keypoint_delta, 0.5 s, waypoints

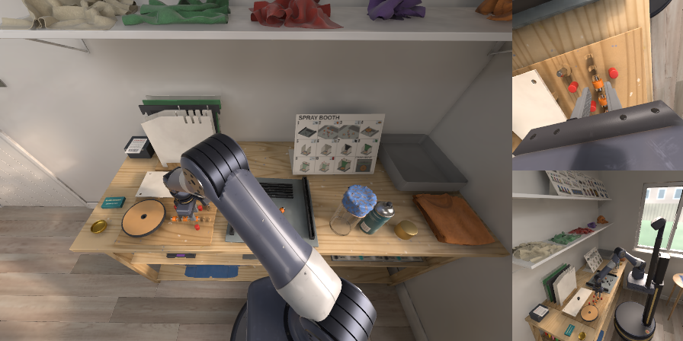R -252 722 397, 1 100 -1, -2 -1 -100, 27. Base. Head 0 49. Camera 786, 0 75 66, 100 0 0

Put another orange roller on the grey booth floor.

R499535500 B500500500
